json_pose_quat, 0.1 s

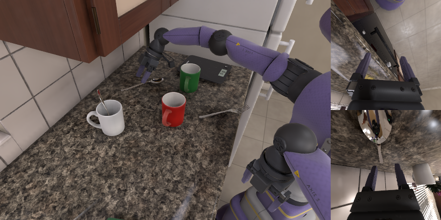R 384 -540 55, 53 7 -84, -12 99 0, 40. L 276 35 82, 4 1 -100, -18 98 0, 68. Camera 564 167 548, -28 -68 -68, -93 37 1
{"right": {"position": [0.384, -0.540, 0.055], "rotation": [0.280, -0.057, 0.958, 0.018], "gripper": 0.040}, "left": {"position": [0.276, 0.035, 0.082], "rotation": [0.022, -0.088, 0.996, 0.003], "gripper": 0.068}}

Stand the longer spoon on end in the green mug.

{"right": {"position": [0.384, -0.544, 0.046], "rotation": [0.283, -0.024, 0.959, 0.006]}}
